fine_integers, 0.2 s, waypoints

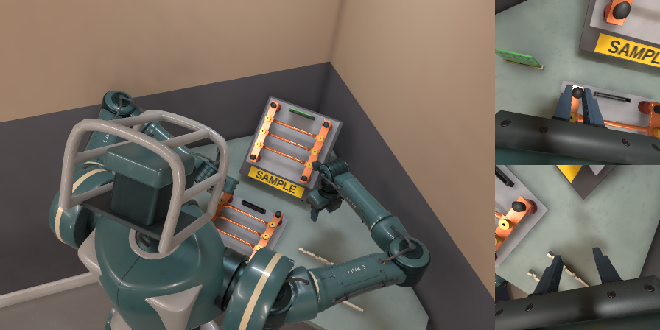R 470 -223 122, 1 0 -100, 86 -50 0, 50. L 438 90 97, 51 0 -86, -1 -100 0, 17. Base. Camera -228 -315 1178, 56 28 -78, 47 -88 2
46970,-22326,12212,-27230,-15651,-122,5001,43824,9031,9652,30269,-72,8284,1720,0,0,0

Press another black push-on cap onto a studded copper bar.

46968,-22326,12215,-27227,-15631,-98,5001,43823,9032,9402,30267,-76,8290,0,-11,0,0
